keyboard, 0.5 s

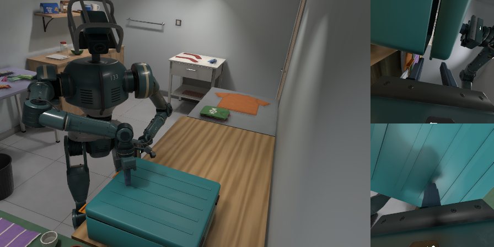R -166 698 847, 7 99 -13, 42 -15 -89, 0. L -215 730 1023, -34 3 -94, -1 -100 -3, 42. Base. Camera 1646, 4 45 89, 100 -9 0

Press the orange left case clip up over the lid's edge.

R> f5 s1
